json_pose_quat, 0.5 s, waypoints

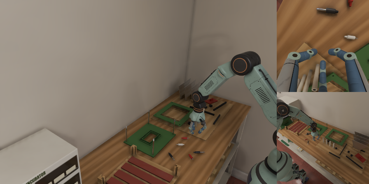R 463 -142 898, -1 -1 -100, 97 25 -1, 35, tips 0 -26 146, 22 13 146, -22 13 146. Base. Camera 68 1031 1739, 53 -73 -44, -80 -60 2
{"arm": {"position": [0.463, -0.142, 0.898], "rotation": [0.002, -0.610, -0.792, 0.006], "gripper": 0.035, "thumb": [0.000, -0.026, 0.146], "index": [0.022, 0.013, 0.146], "middle": [-0.022, 0.013, 0.146]}, "base": [0.000, 0.000, 0.000]}

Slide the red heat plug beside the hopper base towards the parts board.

{"arm": {"position": [0.519, -0.113, 0.872], "rotation": [0.003, -0.676, -0.737, 0.000]}}
